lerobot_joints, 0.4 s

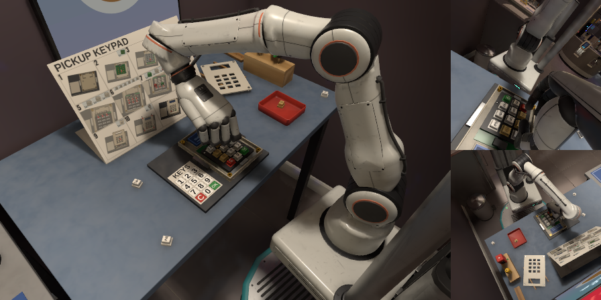R joints -23 20 89 -48 142 142, 438 165 939, -3 -7 -100, -99 -12 4, 10, tips 24 44 155, 25 90 157, 9 61 105, -14 58 93, -30 56 85. Torso joints 380. Base. Camera -52 531 1542, 54 -43 -73, -61 -79 1
{"j1.pos": -23.1, "j2.pos": 20.2, "j3.pos": 88.5, "j4.pos": -47.9, "j5.pos": 142.1, "j6.pos": 141.9, "grip.pos": 7, "thumb_x.pos": 24.0, "thumb_y.pos": 44.1, "thumb_z.pos": 154.6, "index_x.pos": 24.7, "index_y.pos": 89.6, "index_z.pos": 156.7, "middle_x.pos": 8.8, "middle_y.pos": 61.3, "middle_z.pos": 105.1, "ring_x.pos": -14.1, "ring_y.pos": 57.5, "ring_z.pos": 92.7, "little_x.pos": -30.2, "little_y.pos": 55.7, "little_z.pos": 84.5, "t1.pos": 380.0, "forward.pos": 0.0, "left.pos": 0.0, "turn_left.pos": 0.0}

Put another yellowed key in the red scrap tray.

{"j1.pos": -23.1, "j2.pos": 20.0, "j3.pos": 88.8, "j4.pos": -48.0, "j5.pos": 142.0, "j6.pos": 141.9, "grip.pos": 8, "thumb_x.pos": 24.1, "thumb_y.pos": 44.1, "thumb_z.pos": 154.6, "index_x.pos": 24.6, "index_y.pos": 89.4, "index_z.pos": 156.2, "middle_x.pos": 9.2, "middle_y.pos": 61.6, "middle_z.pos": 105.6, "ring_x.pos": -14.1, "ring_y.pos": 57.6, "ring_z.pos": 93.1, "little_x.pos": -29.7, "little_y.pos": 55.9, "little_z.pos": 84.8, "t1.pos": 380.0, "forward.pos": 0.1, "left.pos": -0.1, "turn_left.pos": 0.0}
